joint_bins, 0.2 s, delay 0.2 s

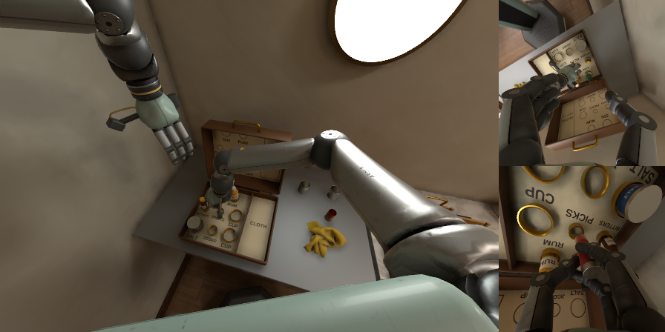R joints 78 8 -102 89 -63 -25 75, 523 74 108, 26 17 -95, -6 98 17, 17, tips 0 -10 143, 23 0 145, 0 25 148, -23 -12 139. L joints 141 26 -123 104 -72 41 18, 504 151 458, 0 -1 -100, 81 59 0, 73, tips 0 46 145, 23 -44 146, 0 -45 147, -23 -44 146. Torso joints 859. Base. Head -8 48. Camera 134 -9 764, 66 -9 -75, -14 -99 0

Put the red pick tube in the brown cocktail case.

127 129 127 129 130 127 127 3 128 128 128 128 128 128 128 128 128 128 128 128 128 128 128 128 128 128 128 147 128 128 128 128 128 128 128 128 128 128 128 128 128 128 128 128 128 128
